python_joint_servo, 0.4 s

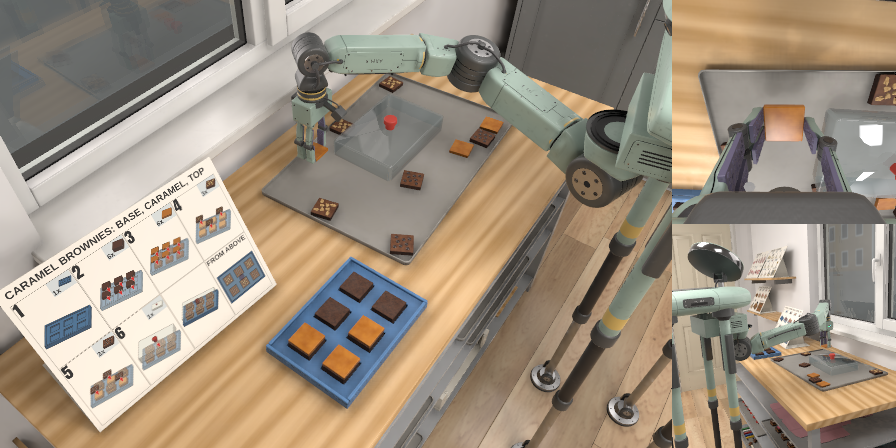R joints 29 103 -86 68 -80 98 -132, 845 63 83, 0 0 -100, -15 -99 0, 49. Torso joints 610. Base. Camera 340 1008 989, 29 -61 -74, -90 -43 0
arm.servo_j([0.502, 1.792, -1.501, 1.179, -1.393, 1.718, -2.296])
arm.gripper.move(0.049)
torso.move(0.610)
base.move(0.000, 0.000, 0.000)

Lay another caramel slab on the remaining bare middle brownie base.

arm.servo_j([0.445, 1.828, -1.469, 1.328, -1.345, 1.729, -2.071])
arm.gripper.move(0.046)
